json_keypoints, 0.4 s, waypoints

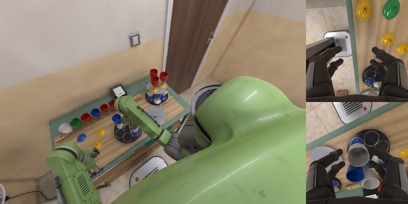R 376 -87 976, 0 0 -100, 38 93 0, 67, tips 18 -42 146, 18 41 146, -18 41 146, -18 -41 146. L 311 189 960, 0 0 -100, 100 -10 0, 73, tips 18 44 147, 18 -44 146, -18 -45 147, -18 44 146. Base. Camera 89 -41 1620, 47 -33 -82, -57 -82 0
{"right": {"points": [375.8, -86.4, 1096.4, 359.9, -126.8, 976.4, 392.6, -46.5, 976.4], "thumb": [18.3, -41.7, 146.1], "index": [18.4, 41.1, 145.7], "middle": [-18.4, 40.9, 146.2], "ring": [-18.4, -40.7, 145.9]}, "left": {"points": [310.9, 188.8, 1079.6, 357.2, 185.0, 959.7, 265.1, 193.8, 959.5], "thumb": [18.3, 44.1, 146.9], "index": [18.4, -44.4, 146.2], "middle": [-18.4, -44.5, 146.8], "ring": [-18.4, 44.4, 146.0]}, "base": [0.0, 0.0, 0.000]}

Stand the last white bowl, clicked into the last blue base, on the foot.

{"right": {"points": [331.4, -131.2, 1119.1, 313.9, -174.4, 999.2, 349.0, -88.5, 999.0], "thumb": [18.5, -44.3, 146.1], "index": [18.4, 44.4, 146.4], "middle": [-18.4, 44.2, 147.1], "ring": [-18.4, -44.6, 146.7]}, "left": {"points": [410.1, 212.0, 1079.7, 457.0, 212.5, 959.9, 364.4, 212.3, 959.5], "middle": [-18.4, -44.4, 146.9], "ring": [-18.4, 44.1, 146.1]}, "base": [0.0, -0.2, 0.000]}
